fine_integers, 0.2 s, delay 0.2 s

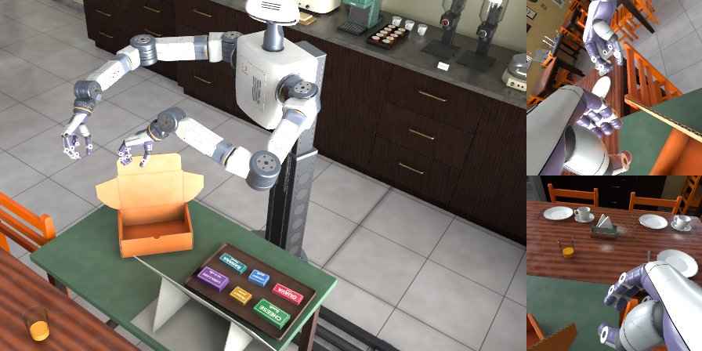R 733 -123 298, -7 53 -85, 99 14 0, 23, tips 16 28 124, 23 65 125, 6 67 125, -10 40 65, -21 39 59. L 616 49 335, 20 2 -98, -63 76 -12, 29, tips 15 -25 124, 21 -69 125, 4 -69 125, -12 -70 122, -27 -72 109. Base. Camera 1167 1436 1445, -48 -62 -62, -82 57 7
73280,-12300,29827,-17549,-20200,-5093,2259,1561,2826,12364,2336,6488,12518,600,6683,12500,-971,4039,6525,-2118,3928,5876,61614,4919,33475,-10110,27635,-784,2900,1528,-2468,12428,2090,-6853,12536,413,-6883,12508,-1240,-7029,12168,-2746,-7242,10930,0,0,0

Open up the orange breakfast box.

73228,-12193,28972,-17552,-20205,-5084,2603,1509,2610,12451,2374,6670,12555,601,6744,12545,-971,4039,6644,-2104,3963,5990,61442,7844,29368,-5474,28281,-1142,3038,1529,-2385,12426,2092,-6849,12514,413,-6974,12489,-1242,-7021,12171,-2748,-7254,10935,0,3,0
